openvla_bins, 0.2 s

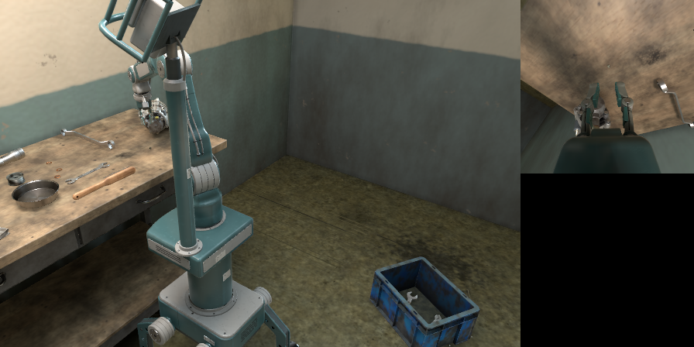R -468 -215 1813, 3 87 50, -93 21 -31, 23. Base. Camera 1748, 1 -87 -49

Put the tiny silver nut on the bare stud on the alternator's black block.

127 142 138 128 86 108 84 128 128 128
